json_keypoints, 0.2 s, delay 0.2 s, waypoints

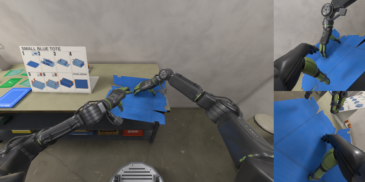R 558 -54 9, 16 1 -99, 5 100 1, 96, tips 15 -22 117, 21 115 118, 4 116 119, -12 117 115, -28 114 95. L 449 63 82, 43 -25 -87, -76 42 -50, 96, tips 15 12 123, 21 -106 124, 4 -106 126, -13 -107 122, -28 -105 102. Base. Head 0 46. Camera 102 0 519, 70 0 -72, 0 -100 0
{"right": {"points": [539.6, -55.3, 127.2, 555.4, -112.4, 7.8, 561.4, 3.5, 9.6], "thumb": [14.9, -22.4, 117.2], "index": [20.7, 115.3, 118.2], "middle": [3.9, 116.5, 119.3], "ring": [-12.4, 116.9, 115.4], "little": [-28.1, 113.9, 95.2]}, "left": {"points": [397.2, 93.2, 185.8, 404.9, 87.3, 52.8, 492.6, 38.1, 110.8], "thumb": [15.2, 12.3, 122.8], "index": [21.1, -105.7, 124.2], "middle": [4.0, -106.1, 125.5], "ring": [-12.5, -107.0, 121.5], "little": [-27.8, -104.8, 102.0]}, "base": [0.0, 0.0, 0.000], "head": [-0.001, 0.800]}

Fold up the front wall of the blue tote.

{"right": {"points": [539.0, -56.7, 120.1, 553.9, -113.0, 0.3, 560.1, 2.8, 2.8], "thumb": [18.5, -20.2, 118.2], "index": [21.7, 116.3, 118.2], "middle": [4.4, 112.6, 120.2], "ring": [-12.5, 117.3, 115.3], "little": [-28.2, 114.2, 95.2]}, "left": {"points": [392.0, 168.9, 171.8, 400.2, 162.5, 39.1, 486.7, 113.2, 96.8], "thumb": [15.0, 11.9, 123.7], "index": [21.2, -105.9, 124.5], "middle": [4.0, -105.8, 125.1], "ring": [-12.6, -107.0, 121.5], "little": [-28.1, -105.2, 101.9]}, "base": [-0.4, 0.6, 0.000]}
